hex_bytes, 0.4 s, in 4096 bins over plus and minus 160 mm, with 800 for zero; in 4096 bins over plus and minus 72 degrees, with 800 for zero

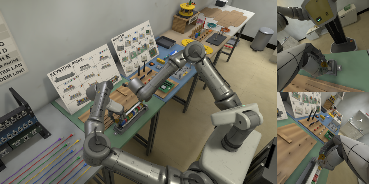R 66 904 846, -1 100 0, 55 0 83, 17, tips 16 33 134, 26 65 135, 6 67 134, -11 46 60. L -85 904 661, 1 100 1, -99 0 11, 16, tips 16 -35 134, 25 -68 135, 6 -67 135, -12 -47 60. Base. Camera 995, 3 71 71, 100 -5 0

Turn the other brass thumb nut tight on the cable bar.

7FF800805809809913FB87F37D880E80281481380582380A8008008007FC7F97FD7FD80191CFCE800800800800800800800800800800800800800800800
